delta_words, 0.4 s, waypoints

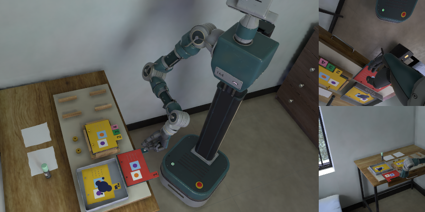R 57 1191 742, -86 37 -34, 34 93 14, 17, tips 15 31 124, 24 62 126, 6 63 125, -10 40 66, -21 39 59. Base. Camera 2010, 8 77 64, 99 -10 0

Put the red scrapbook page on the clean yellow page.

R right 83 down 6 near 81 tipaway 0 open 1t500500500i500500500m500500500r500500499l500500500
